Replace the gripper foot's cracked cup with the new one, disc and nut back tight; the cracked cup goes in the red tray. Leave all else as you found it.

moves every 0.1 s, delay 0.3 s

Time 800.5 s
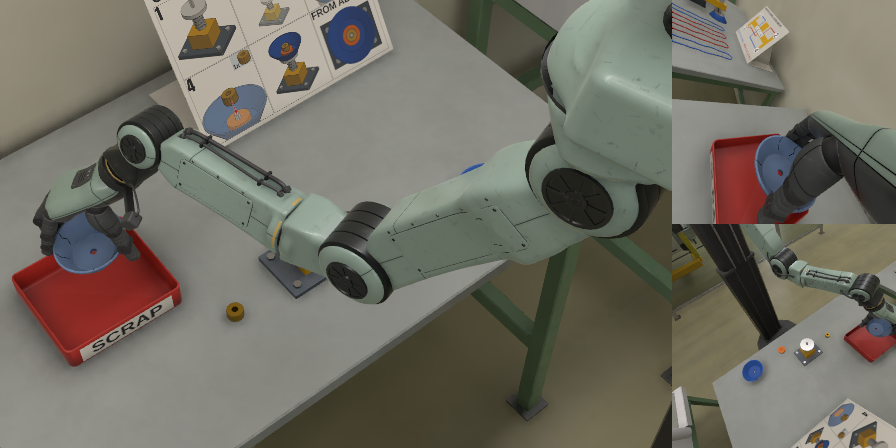C551 R406826501502600500401502512100t519495650i527621650m505607650r484608645e508766453

R501504500
hold
hold
hold
R499505501
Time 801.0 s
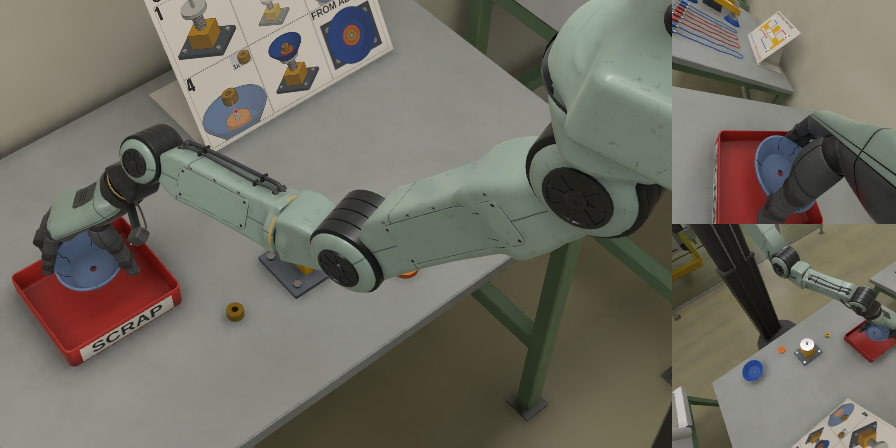C551 R405834500500600500400500506099t519495650i527620650m505606650r484608645e506763456

R499511501
R499519501
R499526501
R499525500
R500521500t500505501m500498500
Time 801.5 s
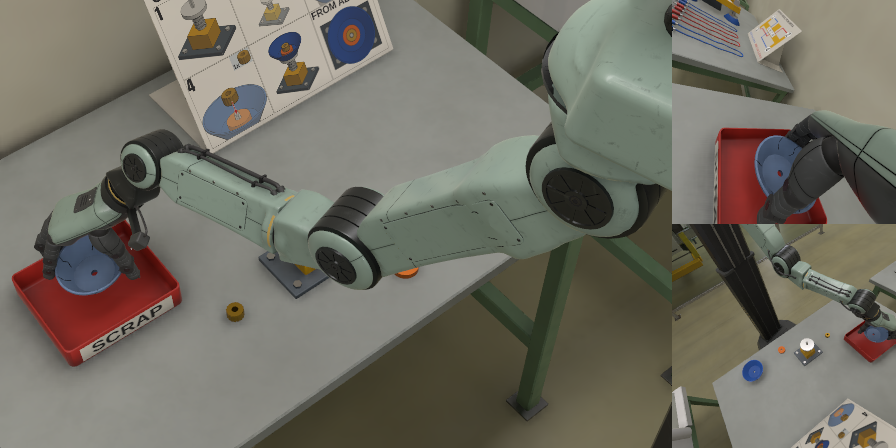C551 R405838501500600500400500506099t519495650i527620651m505606650r484608645e505762456

R500514500t500502500i500499500m500499500
R500509500501500500500t500499500i500501500m500501500
R500505500r500501500
Rt500499500i500501500m500501500r500502500
R500500500i500501500m500501500
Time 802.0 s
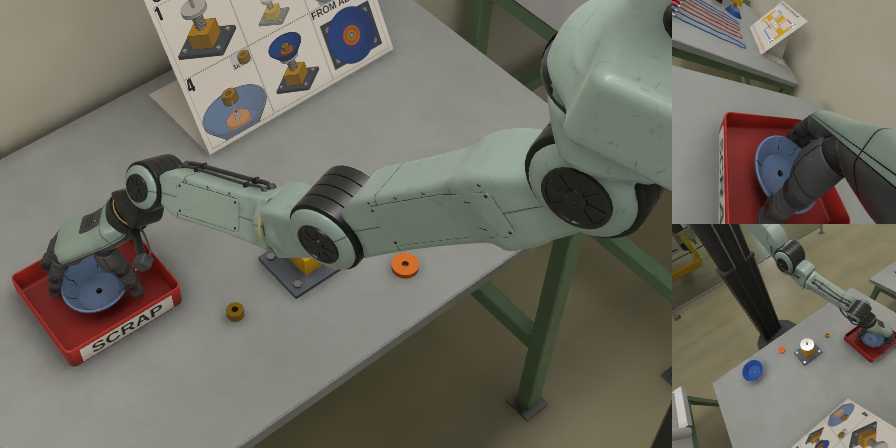C551 R405849501500600500400500506099t519494649i527620650m505606651r484608645e500757460

Rt500498500i500502499m500503500r500504500
R500500500t500493497i500509496m500510500r500509500
Rt500488494i500512493m500516499r500514500
Rt500486492i500511492m500518498r500517497
Rt500492496i500508494m500514496r500513497
